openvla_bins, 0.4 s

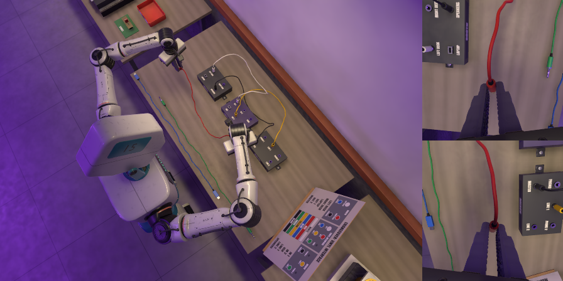R 142 64 1292, 16 38 91, 92 -38 0, 12. L -166 -376 1456, 9 25 96, -69 71 -12, 12. Base. Camera 1459, -6 -31 -95

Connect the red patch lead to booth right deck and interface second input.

137 55 143 181 109 141 0 185 125 118 86 162 110 0 128 128 128
